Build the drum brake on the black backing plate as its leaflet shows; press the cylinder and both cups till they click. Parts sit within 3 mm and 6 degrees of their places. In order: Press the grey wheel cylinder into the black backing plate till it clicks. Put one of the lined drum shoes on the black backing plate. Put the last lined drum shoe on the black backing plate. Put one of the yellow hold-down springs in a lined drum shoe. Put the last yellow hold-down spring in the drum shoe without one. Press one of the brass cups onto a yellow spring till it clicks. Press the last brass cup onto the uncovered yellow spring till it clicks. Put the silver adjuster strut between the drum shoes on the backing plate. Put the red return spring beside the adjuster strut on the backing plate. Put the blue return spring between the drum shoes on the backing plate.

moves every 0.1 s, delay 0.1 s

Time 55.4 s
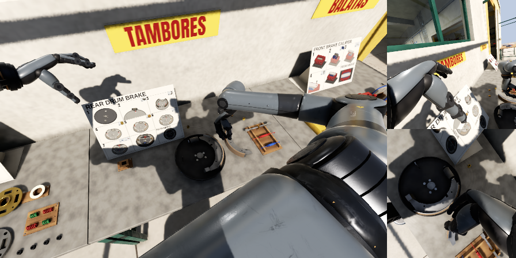C554 R536661355536572441445567549017t517530624i525564625m506564625r487540566e590574313 L412579352559578522473544414096t517513622i529394623m506393625r482393621e379571235

R505500502498484508500
R504502501500484508500
R504503501501484509500
R504505501503485510500
R504506501504485510500
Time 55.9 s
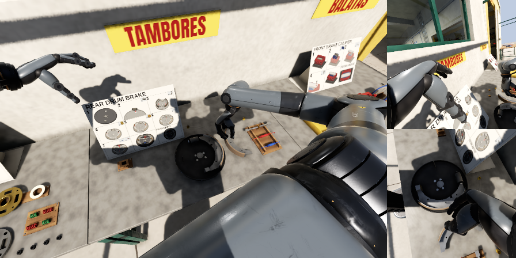C554 R538662356540578452423557528017t517530624i525564625m506564625r487540566e591574313 L412579352559578522473544414096t517513622i529394623m506393625r482393621e379571235

R504506501505485510500
R504506501504486510500
R503507501504486510500
R503507501505485511500
R504507501505485511500
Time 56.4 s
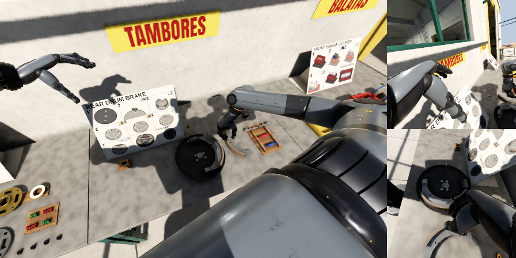C554 R540666357535589469408539508017t517530624i525564625m506564625r487540566e593574310 L412579352559578522473544414096t517513622i529394623m506393625r482393621e379571235

R505506501504486510500
R504507501504486510500
R504507502505485510500
R504507502505485510500
R504507501504486510500
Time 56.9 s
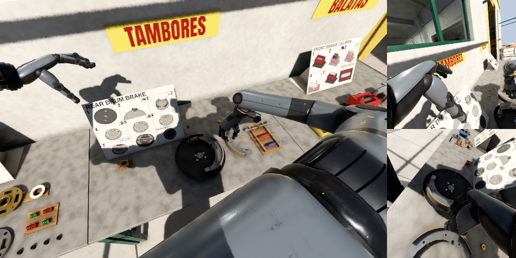C554 R541670359522596485403520484017t517530624i525564625m506564625r487540566e594576307 L412579352559578522473544414096t517513622i529394623m506393625r482393621e379571235

R505507501504486510500
R505507502504486510500
R504507502504487509500
R503506502504489508500
R503504501503491506500
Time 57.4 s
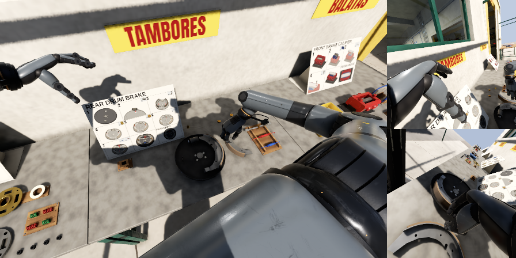C554 R543674360506600496408504461017t517530624i525564625m506564625r487540566e593581306 L412579352559578522473544414096t517513622i529394623m506393625r482393621e379571235

R503503500502493505500e498502502
R501502500501496503500
hold
R500500500
hold
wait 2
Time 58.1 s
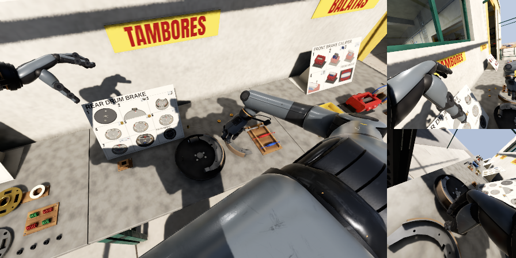C554 R544675360500600499411500454017t517530624i525564625m506564625r487540566e592582306 L412579352559578522473544414096t517513622i529394623m506393625r482393621e379571235

hold
R500511500t500497500i500502500m500502500
R500523500
R500526500m500502500
R500523501
R500519500
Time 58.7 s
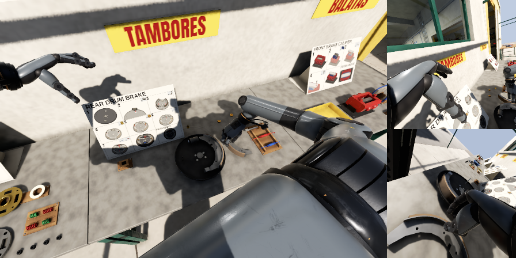C554 R544683360500600498411499454022t517527624i525566625m506566625r487540566e588587306 L412579352559578522473544414096t517513622i529394623m506393625r482393621e379571235

R500514499
R500507499
R499503499
hold
Rm500503501
Rt500504500i500497500m500499501
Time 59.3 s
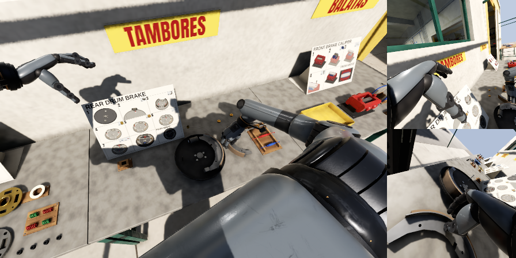C554 R544688361500600499411499454021t517527624i525566625m506564624r487540566e585591307 L412579352559578522473544414096t517513622i529394623m506393625r482393621e379571235

Rt500506500i499495500m500496501
Rt500506500i499495500m500495500
Rt500506500i499494500m500494500
Rt500506500i499494500m500494500
Rt500506500i499494500m500494500
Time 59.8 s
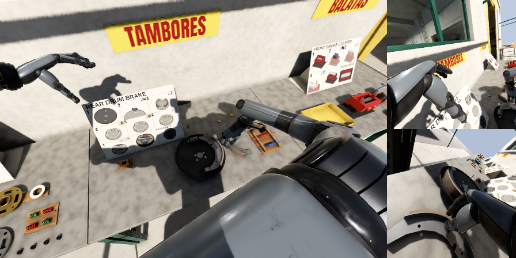C554 R544688360500600499411500454009t517533624i525559625m506558625r487540566e585591307 L412579352559578522473544414096t517513622i529394623m506393625r482393621e379571235

Rt500501499i499494499m500494499
Rt501508497i500497498m500497498
Rt502518494i500494497m500493496r500500498
Rt503528489i499490496m500490494r500500497
Rt504528488i499488495m500488493
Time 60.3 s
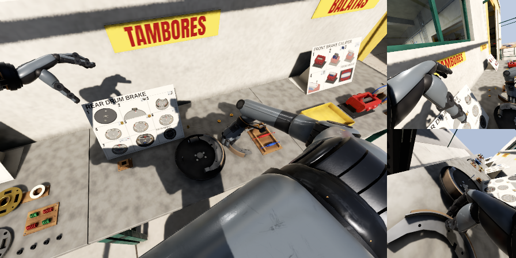C554 R544688360501600499411500454002t517536624i524555624m506555625r487540565e585591307 L412579352559578522473544414096t517513622i529394623m506393625r482393621e379571235

Ri499487495m500487493r500500497
Rr500500497
hold
Rr500500497
R500498500
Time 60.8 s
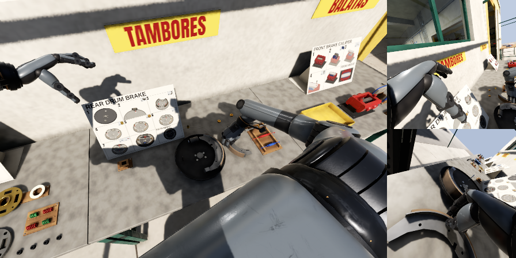C554 R544688360500600499411500453001t516537623i524554624m506554624r487540561e585591307 L412579352559578522473544414096t517513622i529394623m506393625r482393621e379571235

R500489500
R500476500i499487494r500501498
R500462500
R498451499e521470500
R490450495r500501499
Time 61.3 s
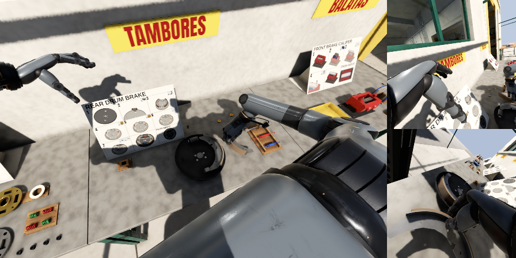C554 R544677360500600499411500454001t517537624i524554624m506554624r487541558e590585305 L412579352559578521473544414096t517513622i529394623m506393625r482393621e379571234

R479456490501499499500
R466471484
R457485480501500499500
R452495477501500499500
R451499476501500499500
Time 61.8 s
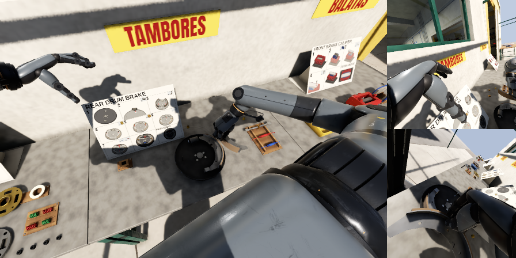C554 R528661353502600500412502453001t517537624i524554624m506554624r487542557e596574305 L412579352559578522473544414096t517513622i529394623m506393625r482393621e379571235

R451501476502500499500
R452500477502500499500
R452500476502499499500
R452500476502499499500
R452500477502500499500
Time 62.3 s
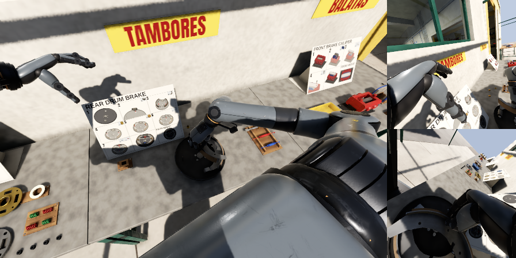C554 R502662340505600503412506452001t517537624i524554624m506554624r487542557e590582308 L412579352559578522473544414096t517513622i529394623m506393625r482393621e379571235

R454501478
R460504480501500499500
R468508484
R482514491501500500500
R494518496
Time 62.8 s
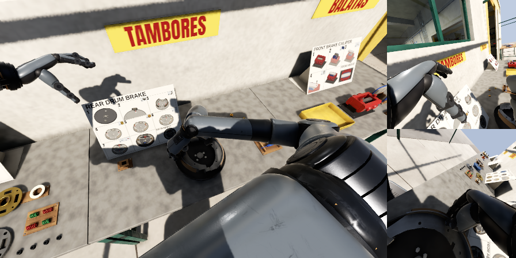C554 R481665330507600505412508452001t517537624i524554624m506554624r487542557e578593311 L412579352559578522473544414096t517513622i529394623m506393625r482393621e379571235

R500513499
R501505499
R501500500
hold
R500499500
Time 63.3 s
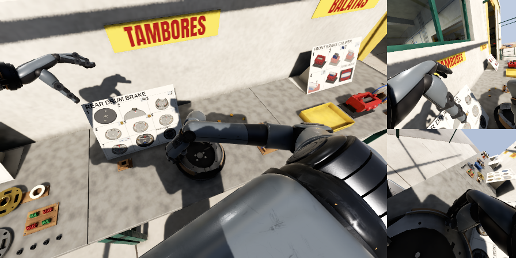C554 R480670330506600505412508453001t517537624i524554624m506554624r487542557e576596310 L412579352559578522473544414096t517513622i529394623m506393625r482393621e379571235

hold
hold
R500499500501497498500
R499499500501495496500
hold
R499499499500498499500
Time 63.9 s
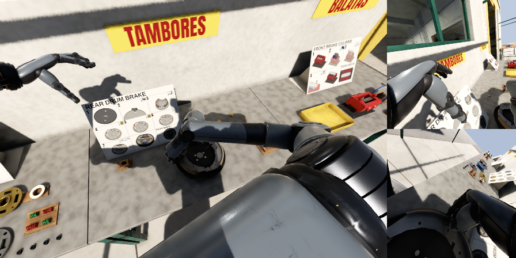C554 R480670330509599506414511449001t517537624i524554624m506554624r487542557e574596312 L412579352559578522473544414096t517513622i529394623m506393625r482393621e379571235

hold
hold
R501498499
hold
hold
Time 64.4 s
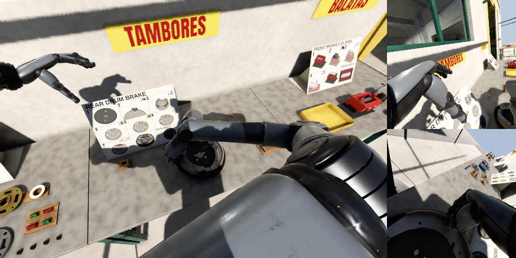C554 R480670330509599506415511448001t517537624i524554624m506554624r487542557e574596312 L412579352559578522473544414096t517513622i529394623m506393625r482393621e379571235

hold
R500500500
R500501500
R500503499
R500504499
R500504499
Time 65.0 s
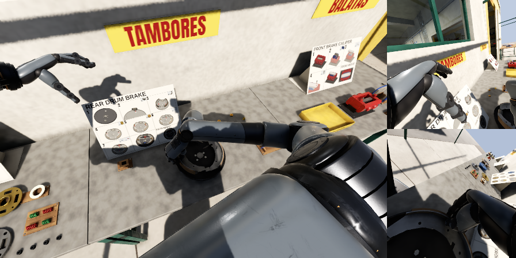C554 R480671330509599506415511448001t517537624i524554624m506554624r487542557e574596312 L412579352559578522473544414096t517513622i529394623m506393625r482393621e379571235

R500504500
R500505500
R500505500
R500504499
R501503499
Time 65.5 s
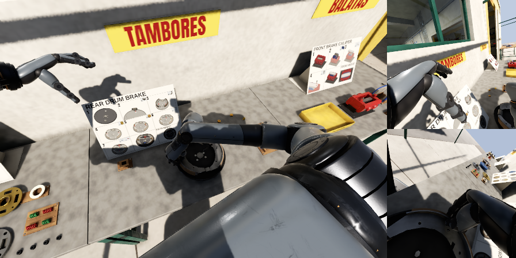C554 R480674330509599506415511448001t517537624i524554624m506554624r487542557e573597311 L412579352559578522473544414096t517513622i529394623m506393625r482393621e379571235

hold
hold
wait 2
R500500499
R500502499500500499500
R500503499
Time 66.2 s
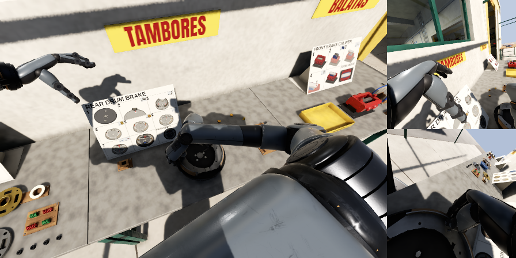C554 R480675330509599506415511448001t517537624i524554624m506554624r487542557e573597311 L412579352559578522473544414096t517513622i529394623m506393625r482393621e379571235

R500504500
R500504500500501500500
R500504499
R500503499501501500500
R500503499
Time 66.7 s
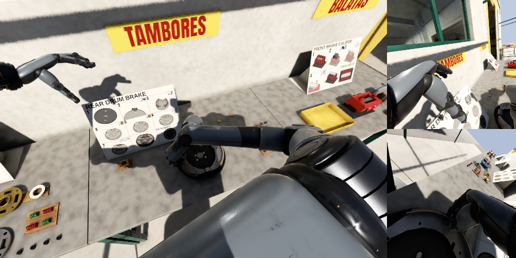C554 R480678330510599506415512448001t517537624i524554624m506554624r487542557e572598311 L412579352559578522473544414096t517513622i529394623m506393625r482393621e379571235

hold
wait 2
R501500500t502520493i499491497m500491496
Rt500506498i500497499m500497499
R501500500500500500500t500499500i500501500m500501500
R501501500t500499500i500501500m500501500
